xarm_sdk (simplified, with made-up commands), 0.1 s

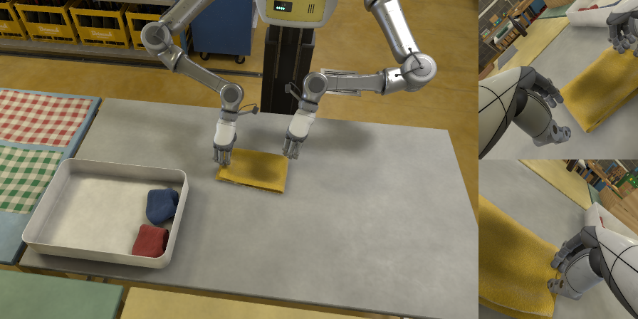R 624 -176 44, 2 -1 -100, 99 -14 2, 19, tips 16 33 134, 25 68 135, 6 69 135, -12 69 131. L 597 46 110, 0 0 -100, -96 27 0, 44, tips 14 -21 134, 24 -81 135, 6 -81 135, -11 -81 131. Base. Camera 1423 -20 1065, -61 -9 -79, -15 99 1
right.set_servo_cartesian([623.8, -175.8, 43.7, 178.6, 0.2, 82.2])
right.set_gripper_position(159)
right.move_thumb(15.6, 32.7, 133.9)
right.move_index(24.8, 67.8, 135.2)
right.move_middle(6.2, 68.6, 135.0)
right.move_ring(-11.6, 68.6, 131.5)
left.set_servo_cartesian([596.7, 45.8, 110.5, 180.0, -0.1, -105.6])
left.set_gripper_position(362)
left.move_thumb(13.7, -20.6, 134.0)
left.move_index(24.3, -80.8, 135.3)
left.move_middle(6.3, -81.0, 135.0)
left.move_ring(-11.2, -81.4, 131.3)
base.move(0.0, 0.0, 0.0)

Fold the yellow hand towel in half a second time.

right.set_servo_cartesian([627.9, -176.7, 31.7, 178.5, 0.1, 82.3])
right.set_gripper_position(153)
right.move_thumb(15.6, 33.6, 133.9)
right.move_index(24.8, 66.8, 135.2)
right.move_middle(6.2, 68.4, 135.0)
right.move_ring(-11.6, 67.6, 131.5)
left.set_servo_cartesian([596.7, 45.6, 110.4, 180.0, -0.1, -105.6])
left.set_gripper_position(365)
left.move_thumb(13.3, -20.1, 134.2)
left.move_index(24.3, -81.5, 135.2)
left.move_middle(6.2, -81.3, 135.2)
base.move(-0.1, 0.1, 0.0)
